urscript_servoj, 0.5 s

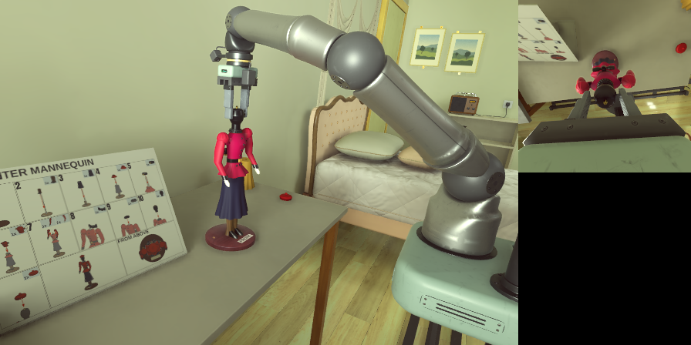R joints -51 55 -90 72 57 100 159, 602 103 373, 0 0 -100, -6 -100 0, 52. Torso joints 469. Base. Camera 82 854 487, 48 -83 -29, -85 -52 7
servoj([-0.8822, 0.9683, -1.5650, 1.2585, 0.9949, 1.7417, 2.7796])
rq_move(134)
set_torso([0.469])
set_base([0.000, 0.000, 0.0000])

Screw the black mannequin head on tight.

servoj([-0.8802, 0.9462, -1.5321, 1.2577, 0.9654, 1.7229, 2.5678])
set_base([0.000, 0.000, -0.0002])
